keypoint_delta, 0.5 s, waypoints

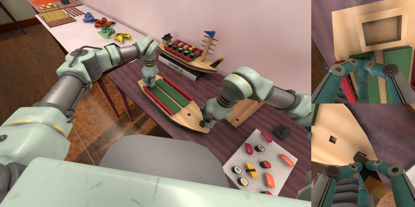R 238 465 242, -3 100 2, 63 4 -78, 11, tips 0 -10 145, 13 7 145, -14 8 146. L -32 505 516, 0 100 0, 52 0 86, 0, tips 0 6 146, 5 -3 146, -5 -3 146. Base. Camera 587, 0 81 59, 100 0 0

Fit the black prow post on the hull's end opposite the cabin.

R502504499493499506500501500t499504498i469493479m532491478 L500507500519500531481500468t500475483i469519471m531518472 B500500500
